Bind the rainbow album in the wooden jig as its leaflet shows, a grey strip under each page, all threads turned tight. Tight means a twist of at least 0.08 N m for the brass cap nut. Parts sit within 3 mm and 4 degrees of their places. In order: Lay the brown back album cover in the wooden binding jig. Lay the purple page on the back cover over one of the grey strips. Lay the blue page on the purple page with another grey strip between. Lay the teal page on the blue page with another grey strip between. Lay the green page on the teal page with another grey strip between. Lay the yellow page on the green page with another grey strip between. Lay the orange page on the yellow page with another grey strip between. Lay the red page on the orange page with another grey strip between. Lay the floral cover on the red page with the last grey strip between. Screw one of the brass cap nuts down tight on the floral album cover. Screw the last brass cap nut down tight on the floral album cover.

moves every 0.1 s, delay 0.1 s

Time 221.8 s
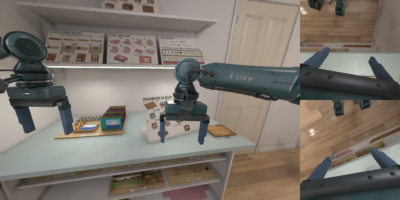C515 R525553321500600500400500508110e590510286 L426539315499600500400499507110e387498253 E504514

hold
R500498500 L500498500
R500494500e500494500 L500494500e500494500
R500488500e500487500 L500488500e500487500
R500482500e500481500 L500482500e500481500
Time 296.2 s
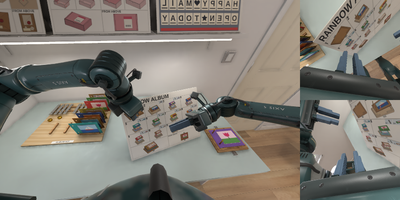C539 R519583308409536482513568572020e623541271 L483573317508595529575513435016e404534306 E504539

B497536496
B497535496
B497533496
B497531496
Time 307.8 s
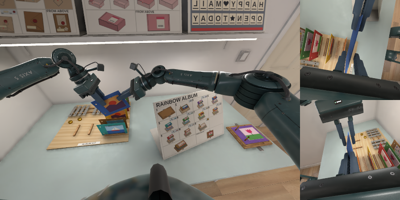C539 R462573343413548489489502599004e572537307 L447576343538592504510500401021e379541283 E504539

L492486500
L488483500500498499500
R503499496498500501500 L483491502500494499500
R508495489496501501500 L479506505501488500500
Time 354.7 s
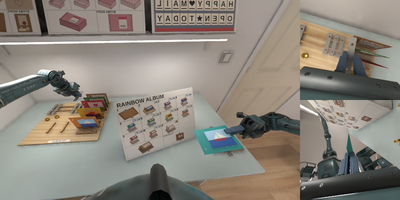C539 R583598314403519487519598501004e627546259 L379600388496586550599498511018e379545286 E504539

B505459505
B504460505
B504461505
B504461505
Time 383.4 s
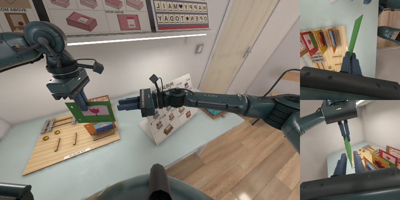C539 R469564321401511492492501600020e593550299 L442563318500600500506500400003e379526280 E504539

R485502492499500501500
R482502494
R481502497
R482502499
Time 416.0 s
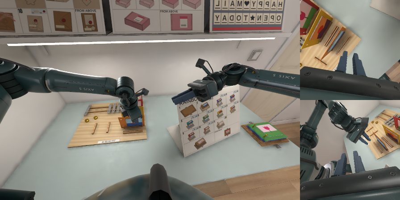C539 R518558326411542483499537593020e615530281 L480600339506599515544511411016e407529307 E504539

R469509539518495499500 L477504549495518505500
R468514540517495499500 L478504547496517504500
R469516539516495500500 L480503542497515503500
R475515531513496500500 L485502532498512503500
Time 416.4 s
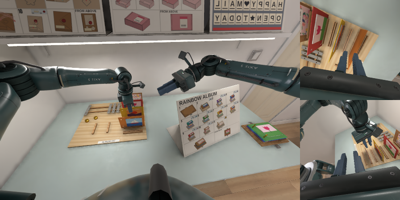C539 R505562342413547486491513599020e600533295 L470601360502600507520507402016e412533310 E504539

R483511522510498500500 L490501520499508502500
R491505512 L496500509
R497502505502500500500 L499499503500501501500
Re499496500
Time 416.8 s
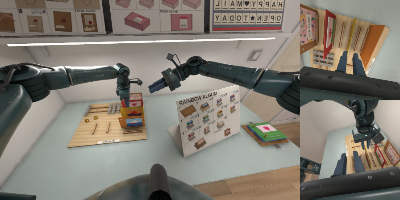C539 R499566351413548489488501599020e594535299 L466602367500600505511505401016e415534311 E504539

hold
L500500500
hold
L500501500
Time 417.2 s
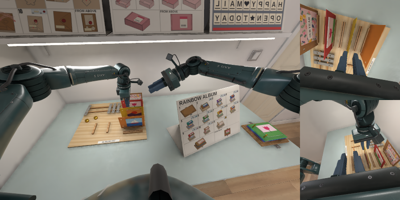C539 R499566351413548489488501599020e594534299 L466602367499600505511505401016e415534311 E504539

L501504501501500499500
L501508501
L500513502502500500500
L500518502503500500500
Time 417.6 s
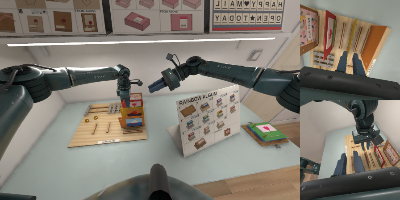C539 R499566351413548489488501599020e594534299 L466605368500600507511507401016e415536311 E504539

L501521502
L500521502
L500520502
L500517502
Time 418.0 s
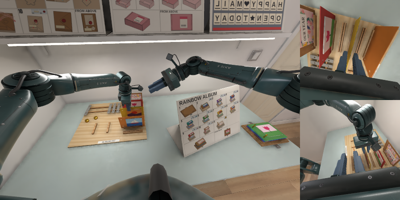C539 R499566351413548489488501599020e594534299 L466613369500600508511508401016e415540312 E504539

L500511501
hold
L500501500
L500500500500500500484
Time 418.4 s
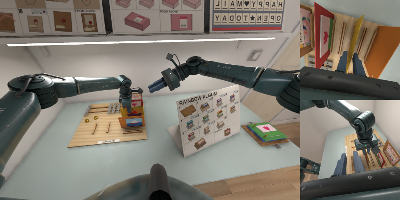C539 R499566351413548489488501599020e594534299 L466616369500600509511508401016e416542312 E504539

hold
hold
hold
hold
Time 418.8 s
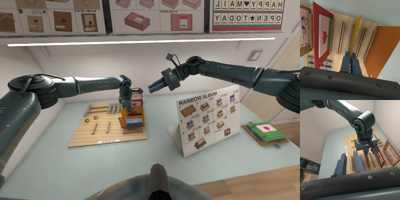C539 R499566351413548489488501599020e594534299 L466616369500600508511508401004e416542312 E504539

hold
L500497502
R500500501 L499493501
R501501502 L494486501
L486483500e488486495
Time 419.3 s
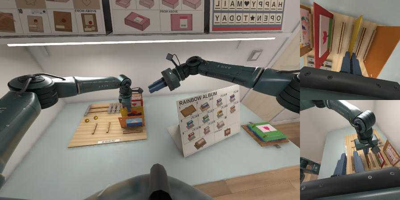C539 R499566351413548489488501599020e594534299 L466615369500600507511507401003e415540311 E504539

R500500501 L470483498
R500500501 L456485495
L448486494
L447486494
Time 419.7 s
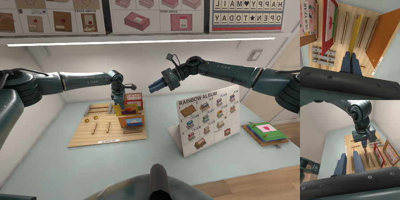C539 R499566351413548489488501599020e593534299 L452608367500600509511509401003e403536305 E504539

L447487493
L449487492
L457488486
L468489477500500500500
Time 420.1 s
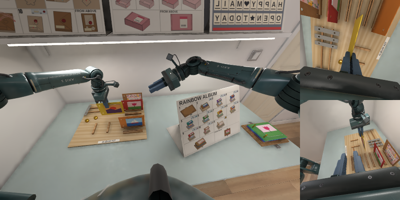C539 R499566351413548489488501599020e593534299 L429602364500600509511509401003e389534295 E504539

L483490465
L496492455
L504493449e477497468
L509493447e481497470
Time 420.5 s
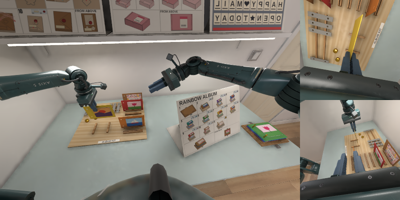C539 R499566351413548489488501599020e593534299 L423599351500600510511509401003e380534285 E504539

L514492452499500499500
L519491461498500497500
L526488476498500495500
L533486491498500493500
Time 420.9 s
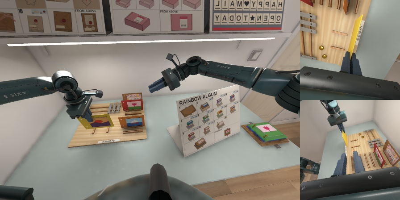C539 R499566351413548489488501599020e593534299 L429595331502600509511509401003e374533274 E504539

L541483507499501491500
L547482517499501489500
L549480523499500487500
L549480525499500487500e524490529
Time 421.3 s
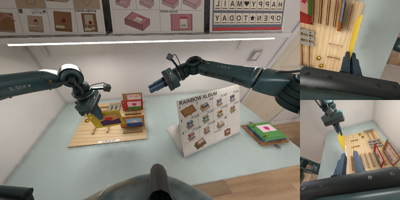C539 R499566351413548489488501599020e593534299 L448587333517598507511505401003e381530284 E504539

L549479526499500487500
L546480524499500488500
L538484519499501490500
L527488514500501493500
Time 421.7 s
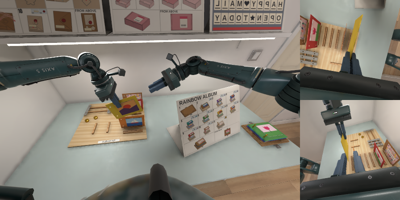C539 R499566351413548489488501599020e593534299 L468578343534594504511501401003e391527295 E504539

L515493509500500496500
L506498504
hold
hold
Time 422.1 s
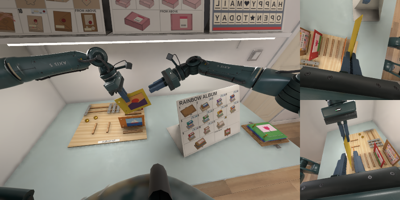C539 R499566351413548489488501599020e593534299 L474576346538592504510500401003e394527298 E504539

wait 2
R498502498
R496504495499500500500
R492506492
R489508491499501501500
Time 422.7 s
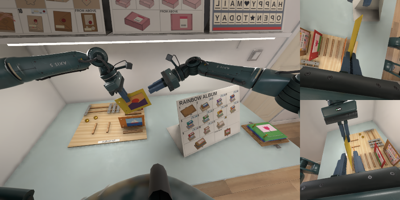C539 R498567350413548489488502599020e593534299 L474576346538592504511500401003e393527298 E504539

R486510493499501501500
R485510496
R485508498
R487507498
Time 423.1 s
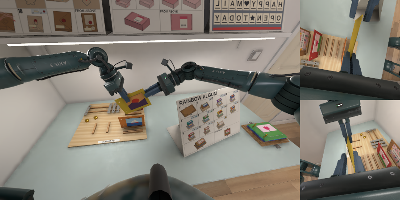C539 R492571347413547489489502599020e591536300 L474576346538592504511500401003e393527297 E504539

R492505499
hold
R499501500
R500500500500500500480
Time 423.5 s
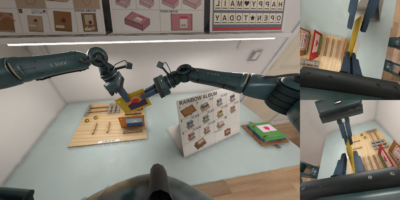C539 R489572347413547489489502599020e590537301 L474576346538592504511500401003e393527298 E504539

hold
R500500500
hold
hold
hold
